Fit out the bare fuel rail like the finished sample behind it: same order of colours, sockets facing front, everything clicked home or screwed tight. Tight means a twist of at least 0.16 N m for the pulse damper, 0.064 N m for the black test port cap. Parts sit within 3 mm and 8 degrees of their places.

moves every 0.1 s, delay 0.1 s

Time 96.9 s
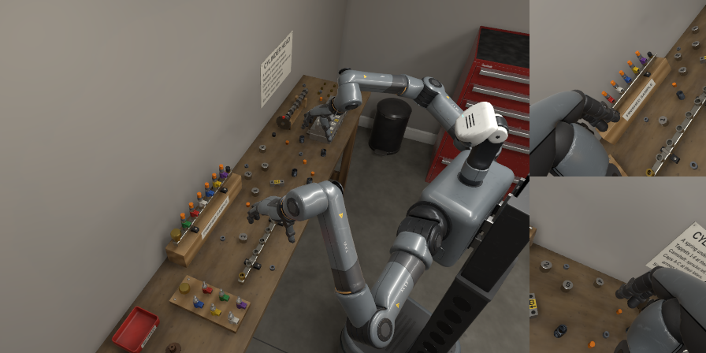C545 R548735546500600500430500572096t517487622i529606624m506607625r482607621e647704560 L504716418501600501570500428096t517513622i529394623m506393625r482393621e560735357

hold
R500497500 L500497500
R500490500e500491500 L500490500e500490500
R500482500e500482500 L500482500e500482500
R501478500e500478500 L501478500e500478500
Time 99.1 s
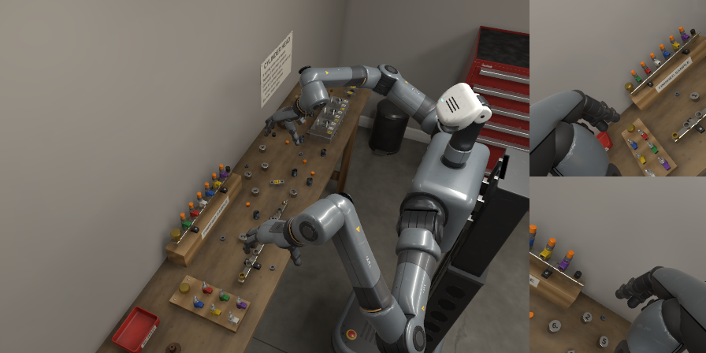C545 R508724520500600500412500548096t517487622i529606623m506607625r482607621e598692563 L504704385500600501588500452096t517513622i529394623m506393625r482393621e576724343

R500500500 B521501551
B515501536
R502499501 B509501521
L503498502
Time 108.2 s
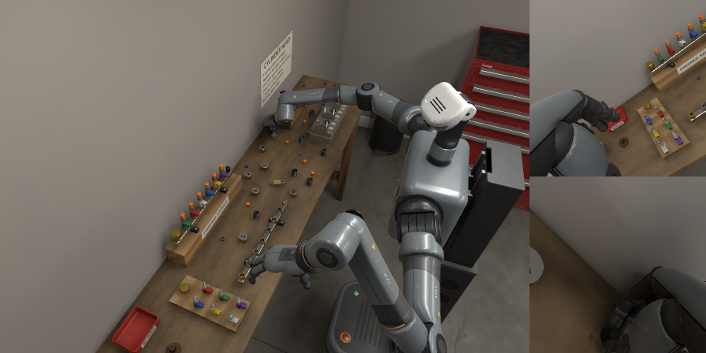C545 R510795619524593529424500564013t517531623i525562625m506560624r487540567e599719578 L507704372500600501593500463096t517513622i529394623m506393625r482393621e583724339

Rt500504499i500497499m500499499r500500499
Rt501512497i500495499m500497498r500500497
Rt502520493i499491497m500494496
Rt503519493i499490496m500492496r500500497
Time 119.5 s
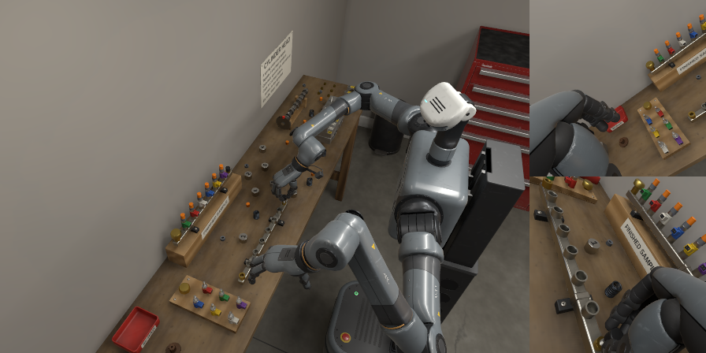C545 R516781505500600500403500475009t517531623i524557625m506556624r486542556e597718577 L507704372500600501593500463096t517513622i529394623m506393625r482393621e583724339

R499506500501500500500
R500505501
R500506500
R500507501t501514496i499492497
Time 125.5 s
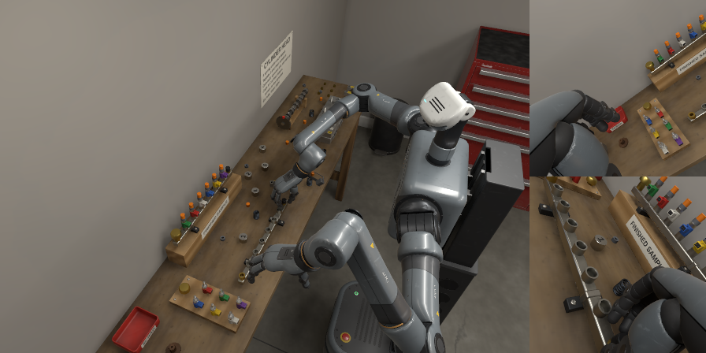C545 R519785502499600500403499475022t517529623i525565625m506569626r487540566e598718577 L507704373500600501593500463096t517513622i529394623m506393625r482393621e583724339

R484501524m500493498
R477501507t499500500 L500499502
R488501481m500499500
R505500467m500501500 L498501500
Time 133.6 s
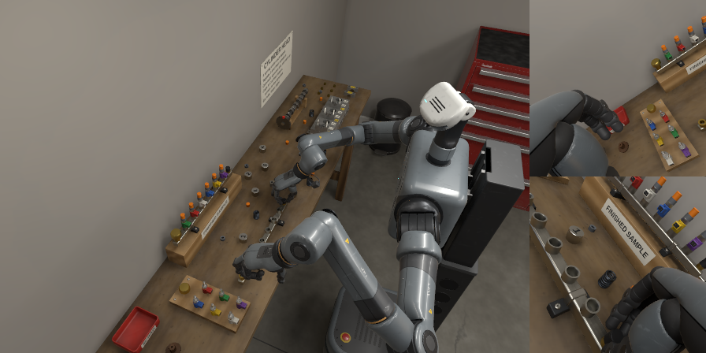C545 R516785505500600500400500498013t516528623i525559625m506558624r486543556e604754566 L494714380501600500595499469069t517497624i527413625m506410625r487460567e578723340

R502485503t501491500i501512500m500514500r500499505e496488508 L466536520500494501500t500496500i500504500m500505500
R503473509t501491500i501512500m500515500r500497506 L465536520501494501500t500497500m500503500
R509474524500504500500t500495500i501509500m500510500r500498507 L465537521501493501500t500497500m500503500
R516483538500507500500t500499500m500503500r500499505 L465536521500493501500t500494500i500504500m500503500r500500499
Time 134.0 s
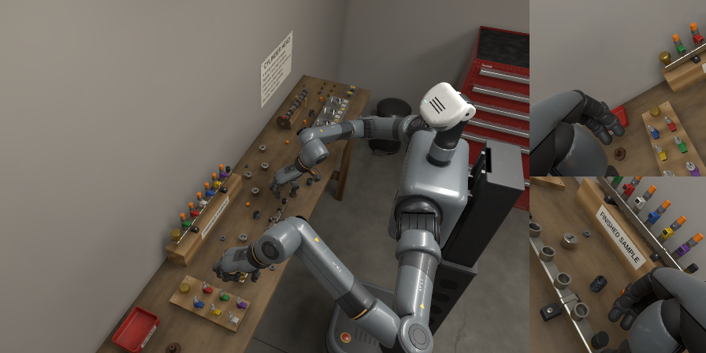C545 R517776510499600500400499500036t517520623i526572625m506573624r487540563e605748571 L476732390501600501598499480056t517490624i527418625m506417625r487460567e572718342

R519491543500508499500r500500504e533492520 L469532520500495501500t500501500i500501500m500501500r500501500
R517494541499507499500t500501500e532493516 L473528518500496501500t500501500i500499500r500501500
R515496537500507499500e530492514 L475526515501495501500t500501500r500500501e484472511
R514496534500506500500e529491513 L476524510501495501500r500499500e480493509
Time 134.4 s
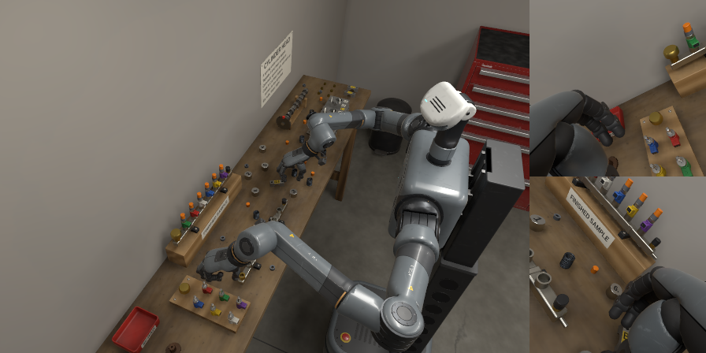C545 R526773527500600500401500511036t517520623i526573625m506573624r487540566e619744578 L464744398501600500599499488054t517489624i527418625m506418625r487460567e565704346

R513496531500505500500 L477521510501496502500e479520508
R513497531500506500500 L477522512500496501500
R515496537500507499500 L474526515500495501500
R518495545500508499500e536482510 L469531519500495501500
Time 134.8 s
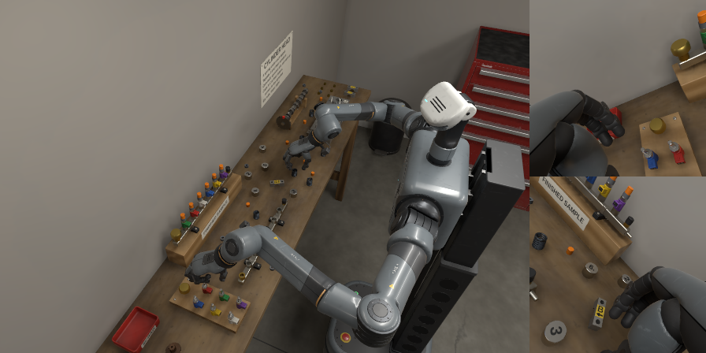C545 R532771541500600500402500520036t517521623i526573625m506573624r487540566e632738582 L454754403501600501600499495054t517489624i527418625m506418625r487459567e554716351

R521495550500509500500e540481507 L465534520500494501500
R522495551500509500500e540478504 L464535520500493501500
R524494550500509500500e540475501 L466536519500494501500
R526494549500510500500e539475498 L469538518499494501500
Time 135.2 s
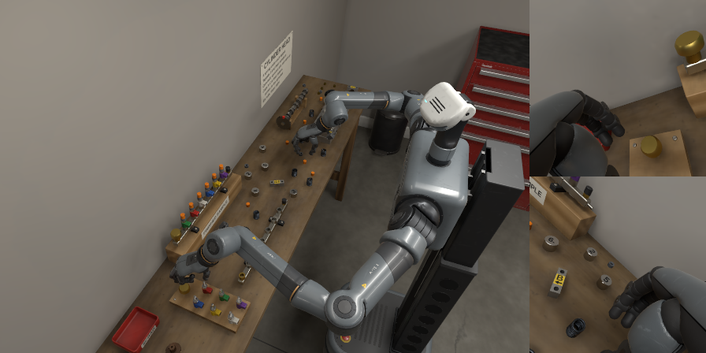C545 R541769560499600500405500531036t517521623i526573625m506573624r487540566e645732584 L441768411501600501600499502054t517489624i527418625m506418625r487459567e544728361

R529494548500510499500e538478495 L477538513499495501500
R531494547500509499500e538483492 L487535507
R534494543500509500500e537497487 L495524501
R536493541500509500500e537509484
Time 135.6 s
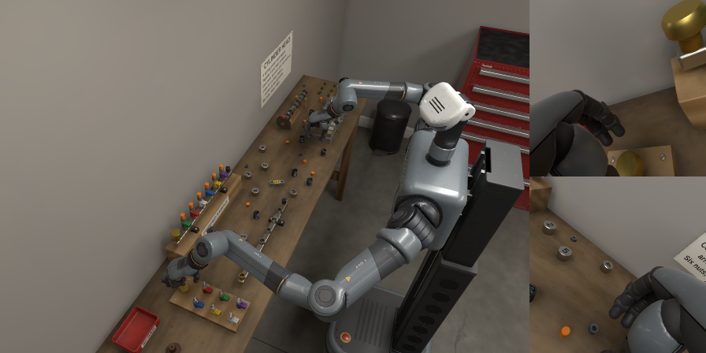C545 R556766582499600499411500545036t517521623i526573625m506573624r487540566e667723580 L432784416501600499600499507054t517489624i527418625m506418625r487459567e537737374

R539494539501509500500e534514481
R542495537501510499500e532516480
R544495534500510499500 L500500500
R546495530500509499500
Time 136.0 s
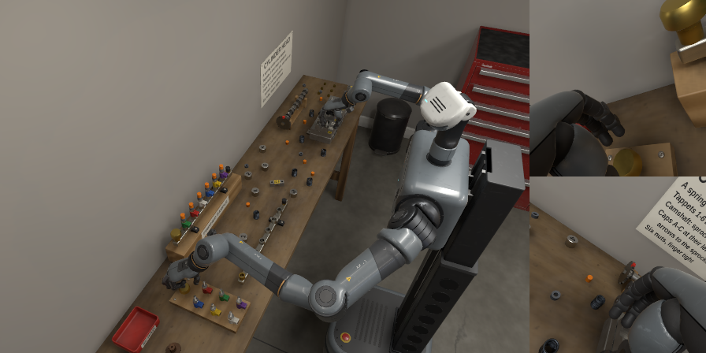C545 R571763596499600500417499556036t517521623i526573625m506573624r487540566e678728573 L432784416500600500600500508054t517489624i527418625m506418625r487459567e537737374

R549495525500509499500
R551495520500509499500
R549496516500509499500
R544497513500508500500
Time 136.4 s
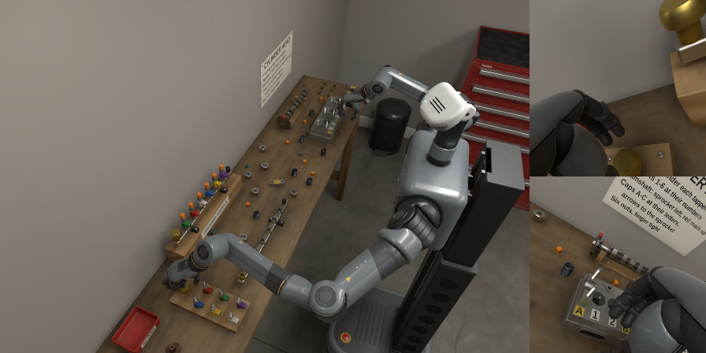C545 R593760606500600500425500566036t517521623i526573625m506573624r487540566e691733561 L432784416500600500600500508054t517489624i527418625m506418625r487459567e537737374

R529498508500505500500
R512500503500502499500
hold
hold
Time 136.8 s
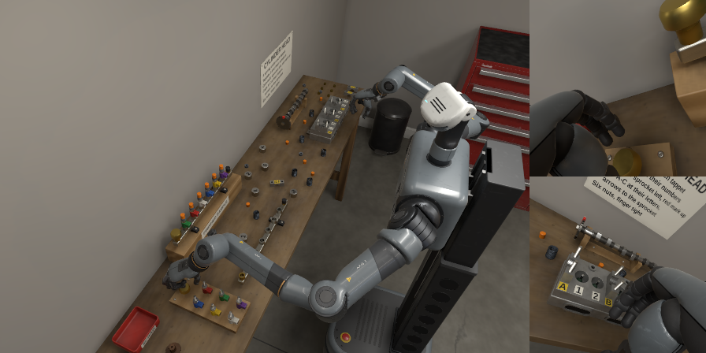C545 R604760609500600500429500571036t517521623i526573625m506573624r487540566e697735553 L432784416500600500600500508054t517489624i527418625m506418625r487459567e537737374

hold
hold
hold
hold
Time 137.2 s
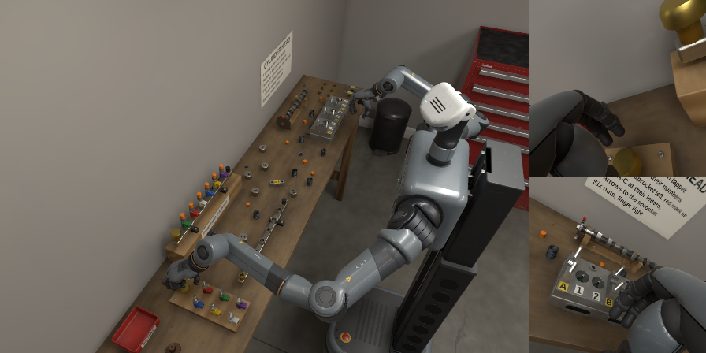C545 R603760609500600500429500571036t517521623i526573625m506573624r487540566e697735553 L432784416500600500600500508054t517489624i527418625m506418625r487459567e537737374

L500499500
hold
hold
L497502496501500500500
L495503493
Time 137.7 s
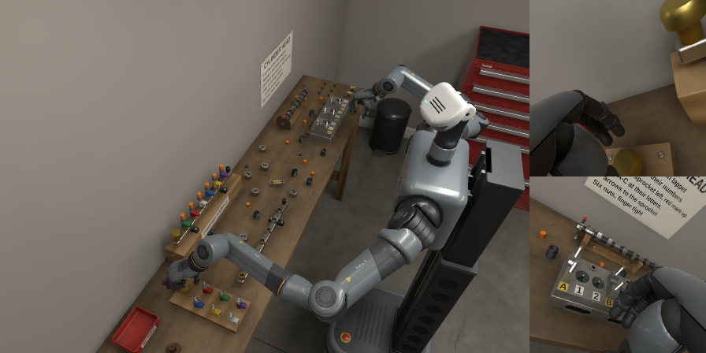C545 R603760609500600500429500571036t517521623i526573625m506573624r487540566e697735553 L432784415500600500600500508054t517489624i527418625m506418625r487459567e537737374

L496505495
L498507498
L500510500
L501512501
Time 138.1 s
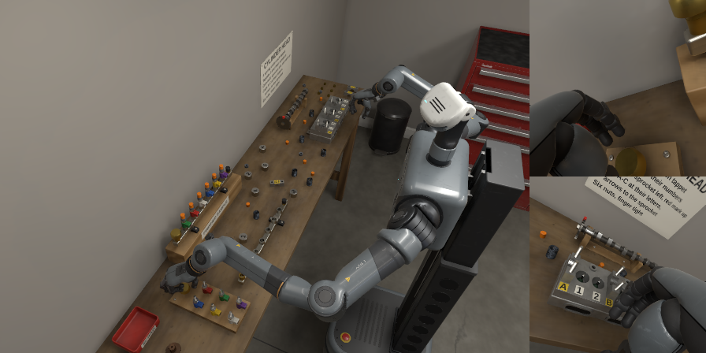C545 R603760609500600500429500571036t517521623i526573625m506573624r487540566e697735553 L430787414500600501600500508054t517489624i527418625m506418625r487459567e537738374

L500511500
L500507500
L500503500
hold
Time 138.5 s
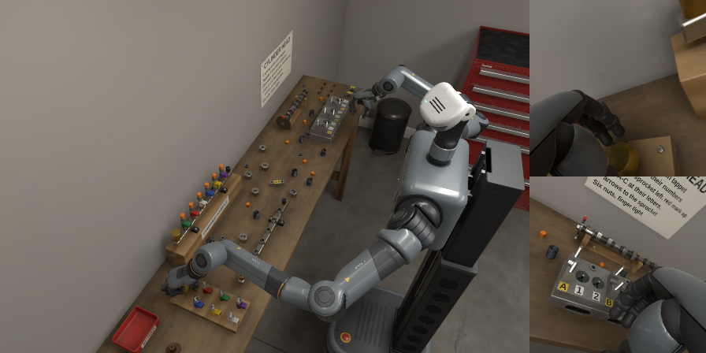C545 R603760609500600500429500571036t517521623i526573625m506573624r487540566e697735553 L431791414500600501600500508054t517489624i527418625m506418625r487459567e537740375

L500500500
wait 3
Lt500495500i500505500m500505500
hold
Li500505500m500505500
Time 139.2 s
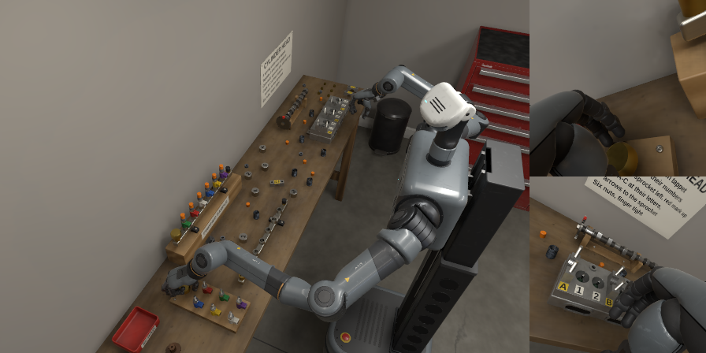C545 R603760609500600500429500571036t517521623i526573625m506573624r487540566e697735553 L431791414500600500600500508049t517486624i527421625m506421625r487459567e537740375

Lt500496500i500505500m500505500
Lt500496500i500505500m500505500
Lt500496500i500505500m500505500
Lt500495500i500505500m500505500
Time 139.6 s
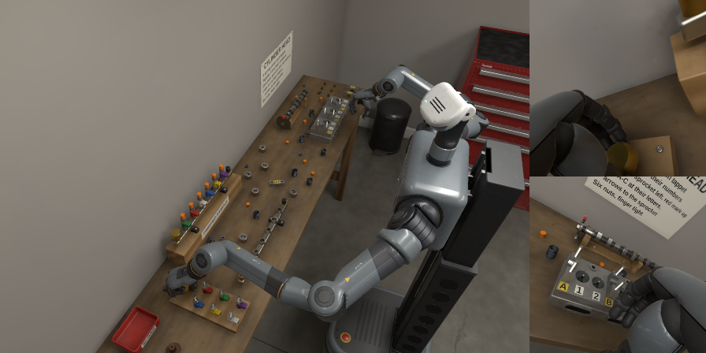C545 R603760609500600500429500571036t517521623i526573625m506573624r487540566e697735553 L431791414500600500600500508038t517482624i526427625m506427625r487459567e537740375

Lt500495500i500505500m500505500
Lt500500499i500505500m500505500
Li500505500m500505500
Li500500499m500505500
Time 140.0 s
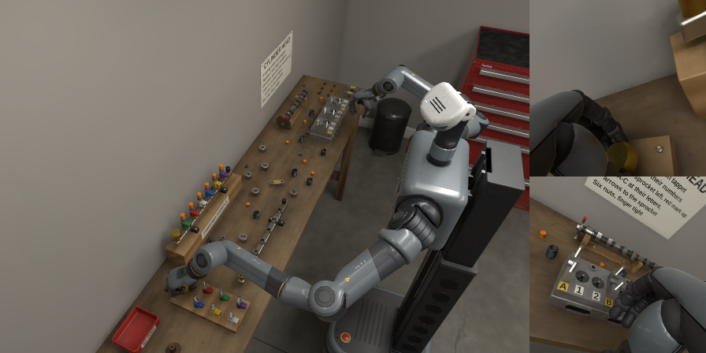C545 R603760609500600500429500571036t517521623i526573625m506573624r487540566e697735553 L431791414500600500600500508031t517481624i525433625m506434625r487459567e537740375

Lt500497500i500501500m500501500
Lt500489499i500504499m500502499r500500499
Lt501483497i499508498m500505497r500500497
Lt501487498i499507499
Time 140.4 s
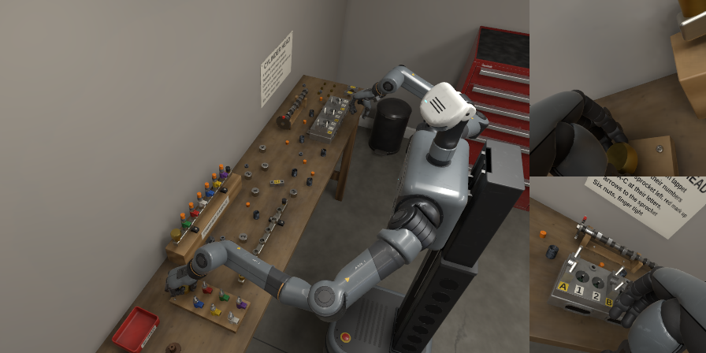C545 R603760609500600500429500571036t517521623i526573625m506573624r487540566e697735553 L431791414500600500600500508029t517479624i525433625m506435625r487459565e537740375

Lt501486497i499507498m500506497r500500497
Li499508498m500506498r500500497
Lt502485497r500500497
Lr500500497
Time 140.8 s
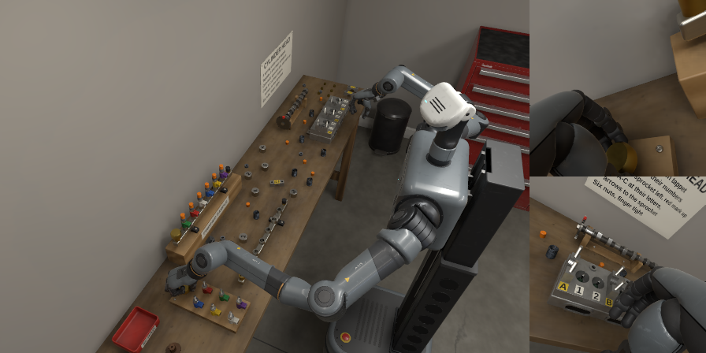C545 R603760609500600500429500571036t517521623i526573625m506573624r487540566e697735553 L431791414500600500600500508028t516479623i525433625m506435624r487459562e537740375

L502490500t502484497m500507498r500500497
L505474501
L512460503500502500500i499509498m500507497r500499498
L522455506500504500500t502483496m500508496r500499498
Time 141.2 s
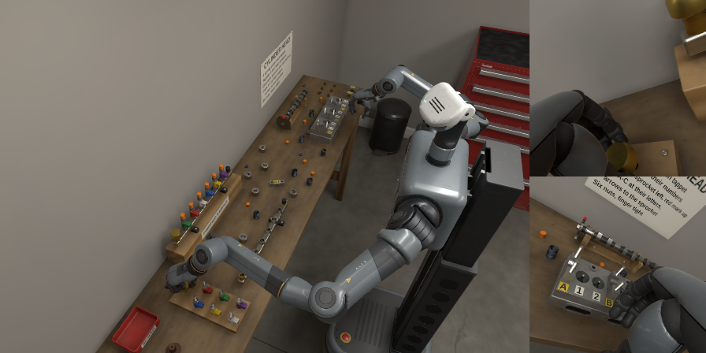C545 R603760609500600500429500571036t517521623i526573625m506573624r487540566e697735553 L432784415500600500600500507028t517479624i525433625m506435625r487459559e538738374

L532461508500504500500t502482495i499510497e513481475
L541472510500505499500t502480495m500509497r500499499
L547487512500505499500
L551502513500505499500i499510497
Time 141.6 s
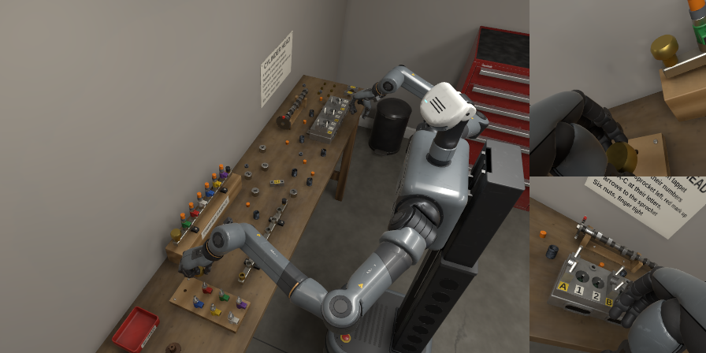C545 R603760609500600500429500571036t517521623i526573625m506573624r487540566e697735553 L450769419499600500600501500028t517478623i525433625m506435624r486458557e545730360

L552511513501505499500
L552514513501505499500
L547515512500505499500
L538515510500504499500e516492488
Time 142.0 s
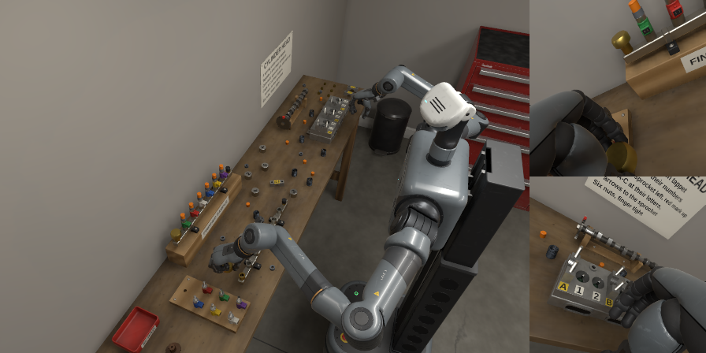C545 R603760609500600500429500571036t517521623i526573625m506573624r487540566e697735553 L469774423499600500600501494028t517478623i525433625m506435624r486458557e554728353

L525512507
L512506503
hold
hold
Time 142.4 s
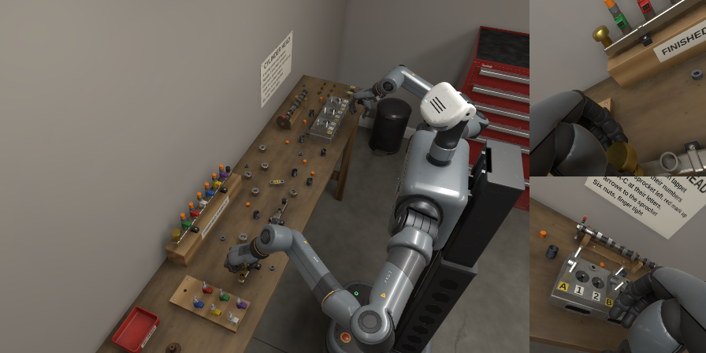C545 R603760609500600500429500571036t517521623i526573625m506573624r487540566e697735553 L478777425500600500600501491028t517478623i525433625m506435624r486458557e558726349

hold
L500500500
hold
L499501500
hold
L500500500
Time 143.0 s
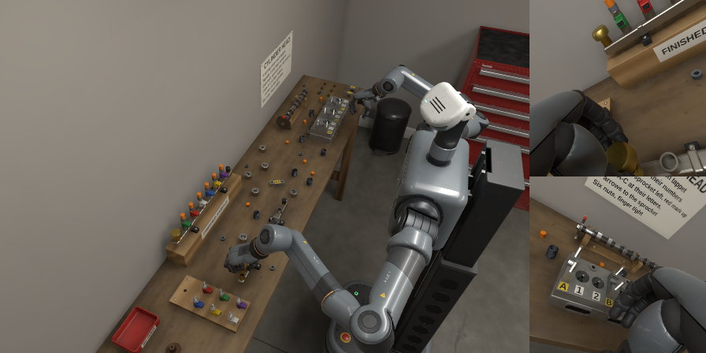C545 R603760609500600500429500571036t517521623i526573625m506573624r487540566e697735553 L477778425500600500600500491028t517478623i525433625m506435624r486458557e558726350

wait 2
L500502497
L500503494
L500502495
hold
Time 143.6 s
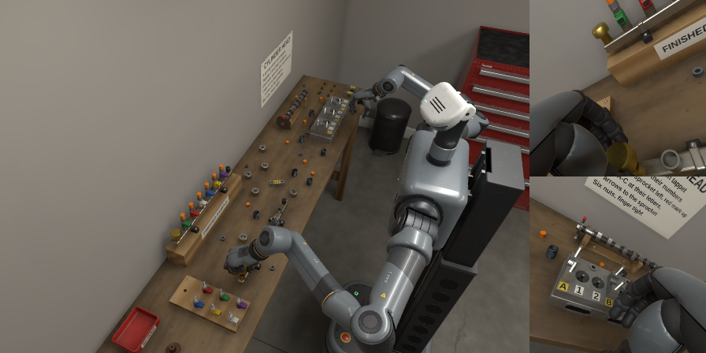C545 R603760609500600500429500571036t517521623i526573625m506573624r487540566e697735553 L477778424500600500600500491028t517478623i525433625m506435624r486458557e559725349

hold
hold
L500501500500500501500
L500503499501500501500
L500506499
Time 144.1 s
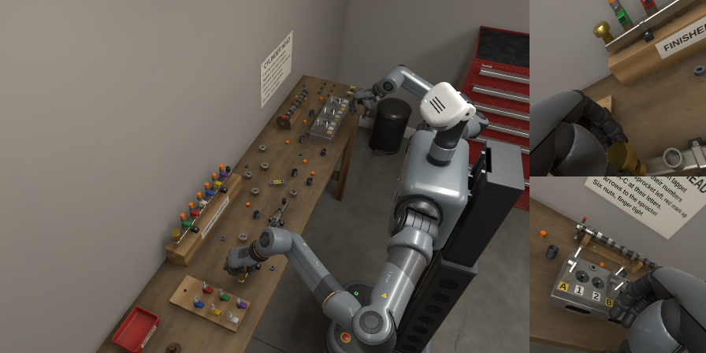C545 R603760609500600500429500571036t517521623i526573625m506573624r487540566e697735553 L477779423499600500600501491028t517478623i525433625m506435624r486458557e559725349

L500506500
L500506501
L500505500
hold
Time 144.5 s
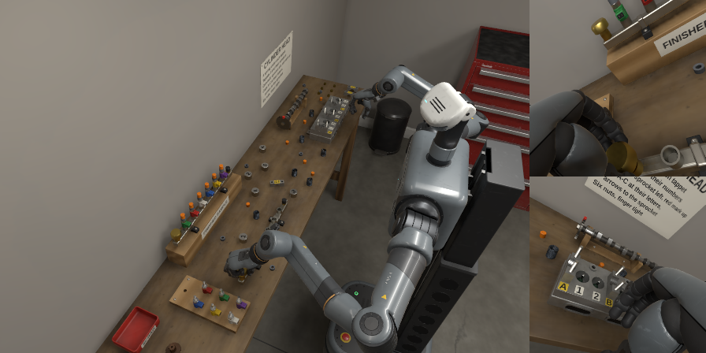C545 R603760609500600500429500571036t517521623i526573625m506573624r487540566e697735553 L477781423499600501600501491028t517478623i525433625m506435624r486458557e560727349

hold
hold
L502499501t501490499i500506499m500504499
L501498503499499499500t500501500i500501500m500501500
L496498513i500499500m500499500
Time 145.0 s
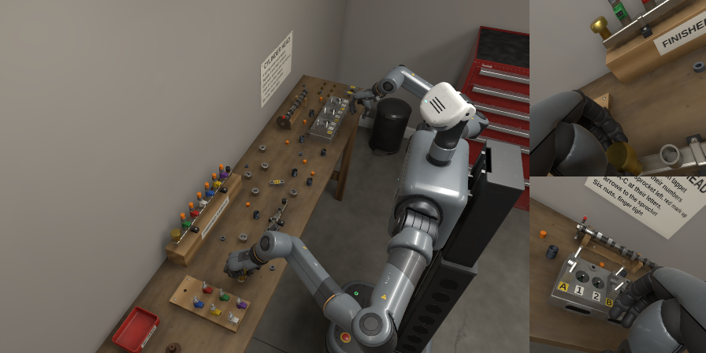C545 R603760609500600500429500571036t517521623i526573625m506573624r487540566e697735553 L477782423499600501600501491028t517478623i525433625m506434625r486458557e560727349

L490498518t500501500i500499500
L490498496t501500500i500497500m500498500
L496499469t501500500i500497500m500497500
R500499499 L511500467499500500500t498499499i500496500m500496500
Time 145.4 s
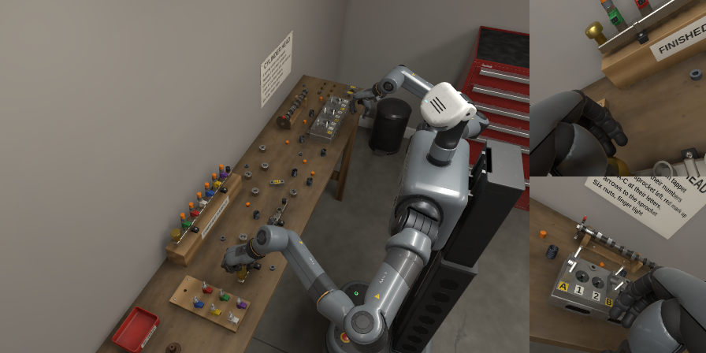C545 R603760609500600500429500571036t517521623i526573625m506573624r487540566e697735553 L475781426500600501600500492037t519485624i525431625m506433625r486458557e557730352

L524500486t496495499
L521501517t499497500i500497500m500495500r500501503
L508500539t500497500r500501504
L491500537i499510499
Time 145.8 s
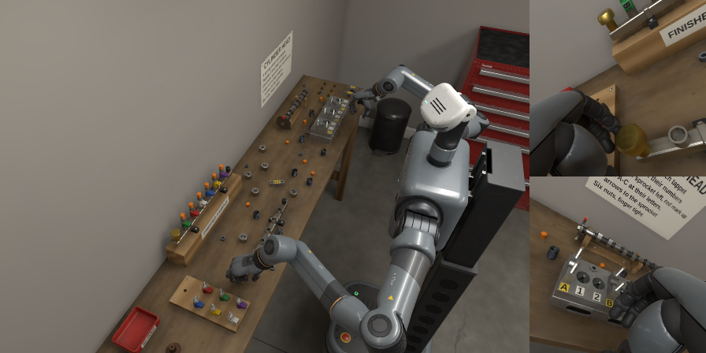C545 R603759608500600501429500571036t517521623i526573625m506573624r487540566e696735553 L480781422499600500600501493045t516483623i527417625m506425625r487458558e560727349

L479500517i499508499m500506499
R502500500 L481499483i500502500m500504499r500501502e499491498
R500498498 L493500461i500499500r500501504
L512500465
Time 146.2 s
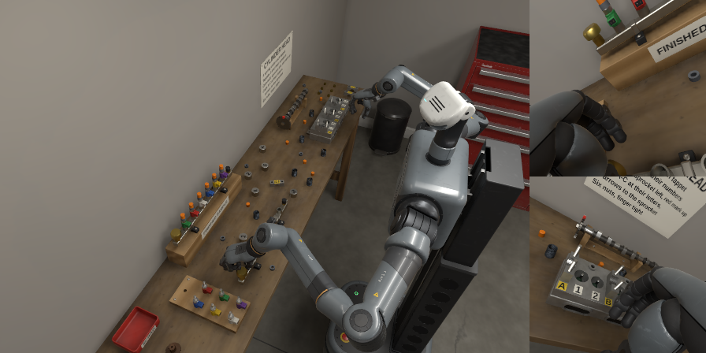C545 R603760610500600500429500571036t517521623i526573625m506573624r487540566e697735553 L475781427500600500600500491040t519483624i526427624m506426625r487459561e556730352

L524501485t495492499
L521501518t499497500r500500502
L508500539
L491500537i499511499
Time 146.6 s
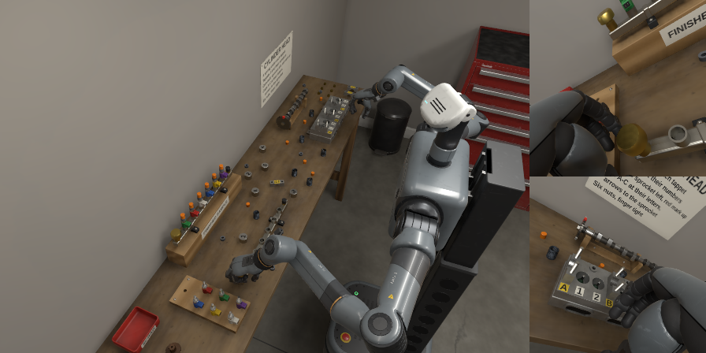C545 R603759608500600500429500571036t517521623i526573625m506573624r487540566e696735554 L481781422499600500600501493044t516480623i527416625m506424625r487460565e560726349

L479500517i499509499
R503500500 L480499484i500502500m500504499
R501499498 L493500462i500499501
L512501465e524468480
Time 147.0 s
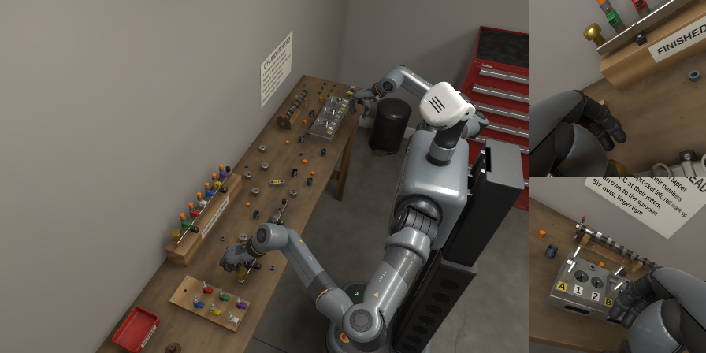C545 R603760610500600500429500571036t517521623i526573625m506573624r487540566e697735553 L475781427500600500600500491039t520483624i526428624m506426624r487460566e556730352

R498498498 L524501485t495492499i500499500e520472485
R498500500 L520501517t499497500m500499501r500500501
L508500539
R501502503 L491500537t501500500i499510499
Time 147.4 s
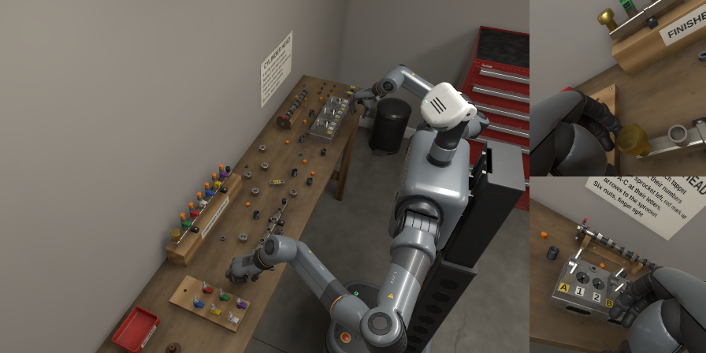C545 R603759608500600500429500571036t517521623i526573625m506573624r487540566e696734553 L480781419499600500600501493042t516480623i527417625m506426624r487460566e562722347

R502501502 L479500517i499509499m500506499
R503500500 L480499484i500502500m500505499
R500499498 L493500462i500499500m500501499
L512501465
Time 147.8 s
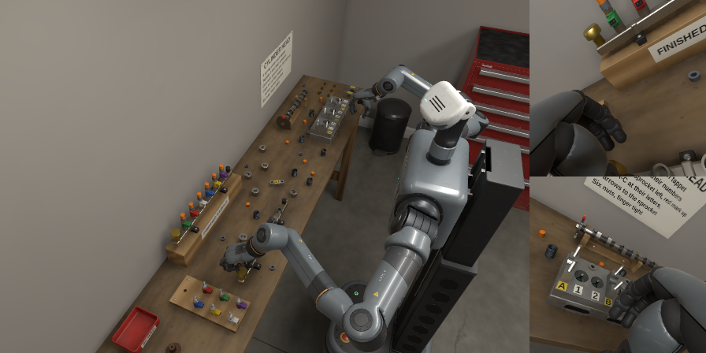C545 R604760610500600500429500571036t517521623i526573625m506573624r487540566e697735553 L474781427500600500600500491039t520482624i526428624m506426625r487460567e556729352

R498498498 L524501484t494492499e520473485
L521501517t498497499e501499499
L508500539t500499500
R501502502 L491500538i499510500
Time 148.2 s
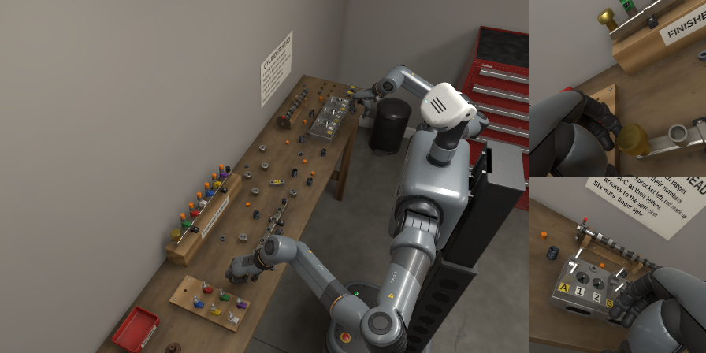C545 R603759608500600500429500571036t517521623i526573625m506573624r487540566e696735554 L480781419499600500600501493042t516480623i527417625m506426624r487460567e562721347

R502501502 L479500517i499509500
R503500501 L480499484i500502500m500504500
L493500462i500499500
R500498497 L512501465t497498500
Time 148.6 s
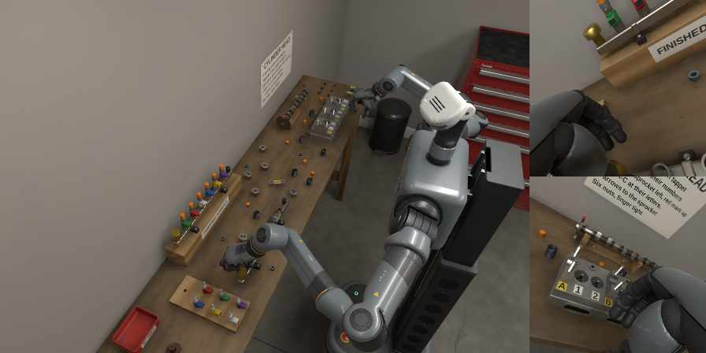C545 R603760610500600500429500571036t517521623i526573625m506573624r487540566e697735553 L474781427500600500600500491039t520482624i526428625m506426624r487460567e556729352

R498498497 L524501485t495492499
L520501517t499497500
L507500539
R501502503 L491500537i499510499e476527519
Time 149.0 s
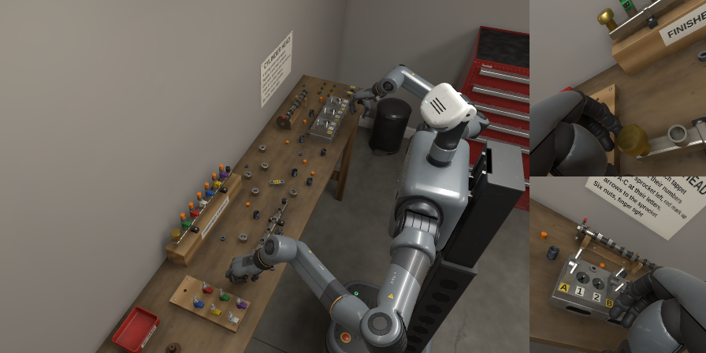C545 R603759608500600500429500571036t517521623i526573625m506573624r487540566e696735554 L480781419499600500600501493042t516480623i527417625m506426625r487460567e562722347

L480500517t500501500i499508499
L481499484i500502500m500504499
L493500461i500499500m500501500
L511500465
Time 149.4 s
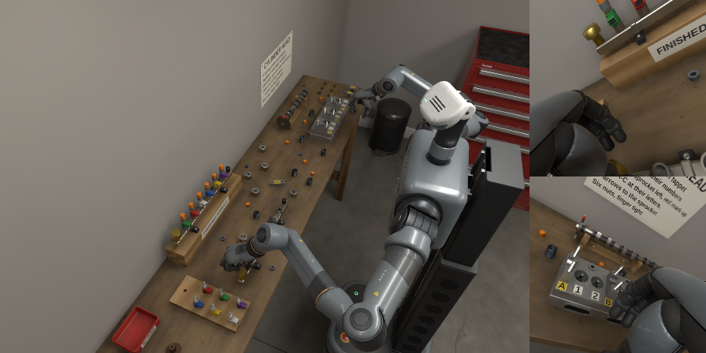C545 R604760610500600500430500571036t517521623i526573625m506573624r487540566e697735553 L475781425500600500600500492043t521486624i526427624m506426625r487460567e558725350

R499499497 L524501486t496492499
R498500500 L521501518t499497500
R500501502 L508500540t500499500
L491500537i499511500
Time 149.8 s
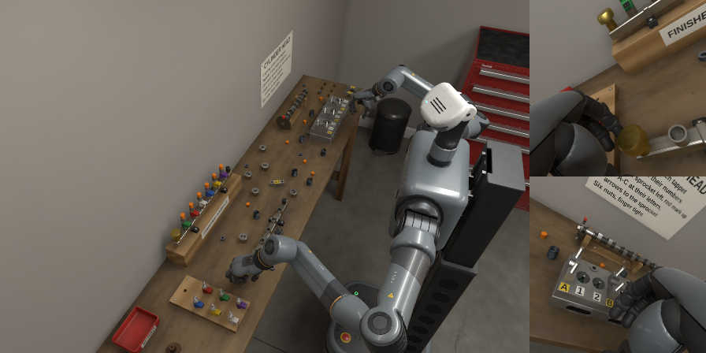C545 R603759608500600500429500571036t517521623i526573625m506573624r487540566e696734554 L481781422499600500600501493044t516480624i527416625m506424625r487460567e560726349

L479500517i499509500
R503500501 L480499484i500502500m500504499
R501499499 L494500461i500499500e516472484
L512501464
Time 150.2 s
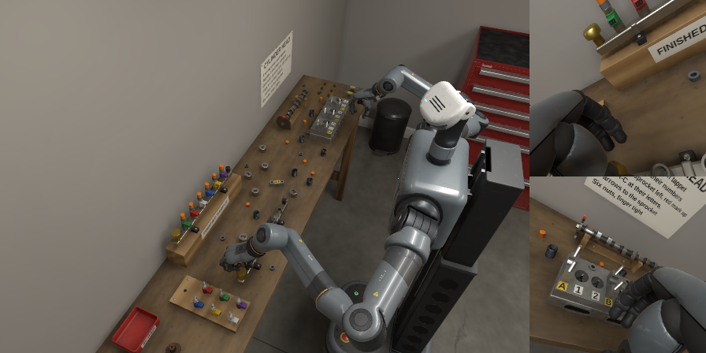C545 R604760610500600500429500571036t517521623i526573625m506573624r487540566e697735553 L474781427500600500600500491038t520482624i526428625m506426625r487460567e556729352

R498498497 L523501482t493495499
R497499498 L521501516t497497500m500499500
L508500538t499499500
R501502503 L491500538i499510499
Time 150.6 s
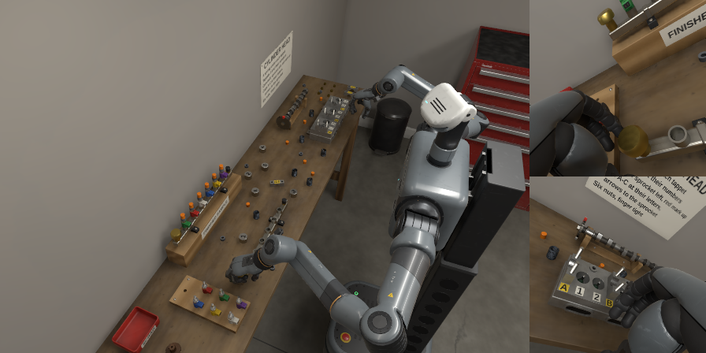C545 R602759608500600501429500571036t517521623i526573625m506573624r487540566e696735554 L481781421499600500600501493043t517481624i527416625m506426625r487460567e560725348

R503501503 L480499523i499511499m500502500
R504501503 L481499488i500503500
L493500463i500499500
R499498496 L512500463e524465480
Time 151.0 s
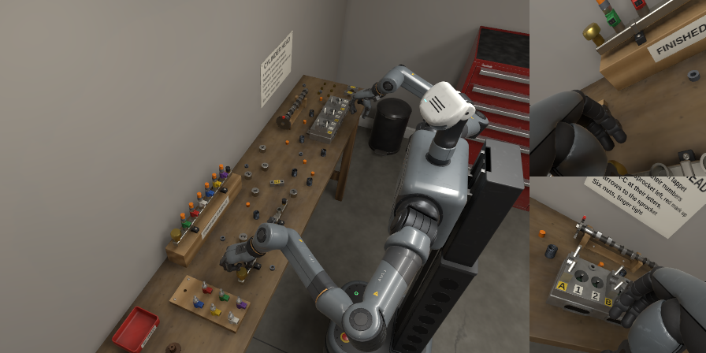C545 R604760610500600500429500571036t517521623i526573625m506573624r487540566e697735553 L475781428500600500600500492038t519481624i526428625m506426625r487460567e556729352

L524500480t493495499e520469485
R497499498 L520501515t497497499e502501499
Re498503501 L508501537t499499500e485527512
R501502504 L498502529i499510500
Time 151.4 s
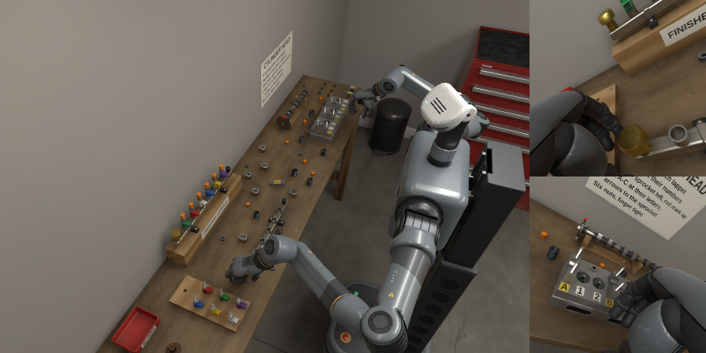C545 R603759608500600501429500571036t517521623i526573625m506573624r487540566e696734553 L480781418499600499600501493042t517481623i527418625m506426625r487460567e562720347

L491501506i499511499
R505500501 L492500494i500504500m500506499
Li500499500m500503499
R499499498 L499501497m500501500
